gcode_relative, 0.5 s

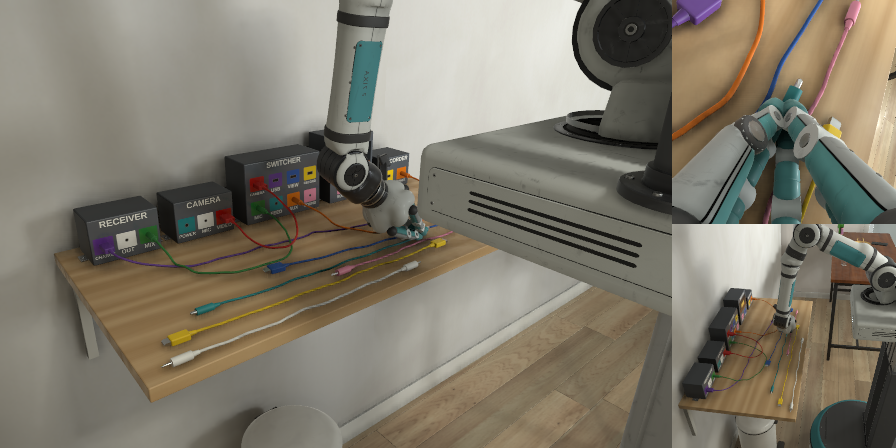R 468 -137 940, -1 -76 -65, -95 21 -23, 6, tips 0 -11 152, 9 -4 152, 9 8 152, -3 9 151, -7 -4 151. Base. Camera -161 588 1336, 71 -59 -38, -63 -77 1

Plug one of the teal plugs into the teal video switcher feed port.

G91 G1 X0.2 Y-0.2 Z16.1 A0.0 B0.0 C0.0 S36.1
M100 (thumb) 0.0 15.7 -11.7
M100 (index) -21.5 6.6 -18.6
M100 (middle) -13.2 -18.8 -18.6
M100 (ring) 13.4 -18.7 -17.9
M100 (little) 21.3 7.2 -18.5
M100 (base) -0.2 -0.1 0.0
